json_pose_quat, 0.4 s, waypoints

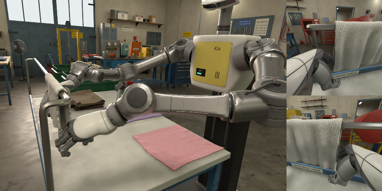R 846 -131 962, 14 57 -81, 99 -7 11, 40, tips 14 23 134, 25 79 135, 7 79 135, -11 79 131. L 841 132 956, 14 -57 -81, -99 -9 -11, 40, tips 14 -23 134, 25 -79 135, 7 -79 135, -12 -79 131. Base. Camera 950 637 1236, -53 -81 -26, -84 54 4
{"right": {"position": [0.846, -0.131, 0.962], "rotation": [0.166, -0.686, -0.660, -0.259], "gripper": 0.040, "thumb": [0.014, 0.023, 0.134], "index": [0.025, 0.079, 0.135], "middle": [0.007, 0.079, 0.135], "ring": [-0.011, 0.079, 0.131]}, "left": {"position": [0.841, 0.132, 0.956], "rotation": [0.165, 0.689, -0.656, 0.259], "gripper": 0.040, "thumb": [0.014, -0.023, 0.134], "index": [0.025, -0.079, 0.135], "middle": [0.007, -0.079, 0.135], "ring": [-0.012, -0.079, 0.131]}, "base": [0.000, 0.000, 0.000]}

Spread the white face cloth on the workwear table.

{"right": {"position": [0.845, -0.115, 0.979], "gripper": 0.039, "thumb": [0.014, 0.024, 0.134]}, "left": {"position": [0.840, 0.116, 0.973], "gripper": 0.039}}
